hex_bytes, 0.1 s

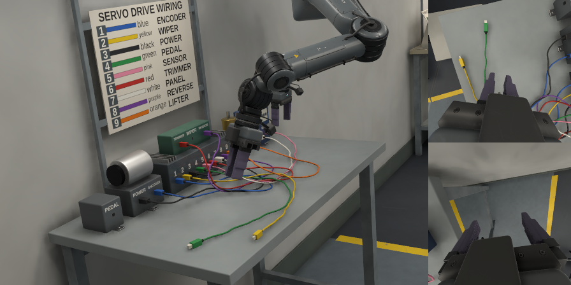R 213 564 2281, -8 100 4, 54 1 84, 94. L -3 467 1380, -36 91 -20, -49 0 87, 23. Base. Camera 1411, -3 27 96, 99 11 0

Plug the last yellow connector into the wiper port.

80080080080080080000081F70A8708597FC72DC1E800800800
